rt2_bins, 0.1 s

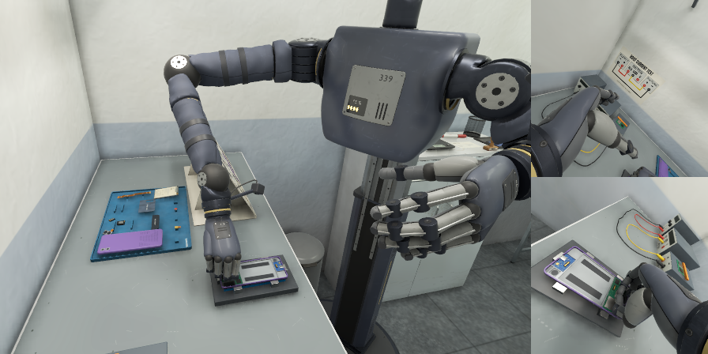R 448 -101 30, 0 0 -100, 48 87 0, 0, tips 17 38 107, 19 52 108, 6 43 74, -10 40 66, -21 39 60. L 471 201 383, 35 -88 -32, -93 -37 -1, 96, tips 15 12 123, 21 -106 124, 4 -106 125, -13 -107 122, -28 -104 102. Base. Camera 805 311 555, -67 -60 -45, -69 73 5

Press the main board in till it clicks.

0 128 128 125 128 128 128 255 128 129 128 128 127 128 128 128 128 128 128 128 128 128 128 128 128 128 128 128 128 0 128 128 128 128 128 128 128 128 128 128 128 128 128 128 128 128 128 128
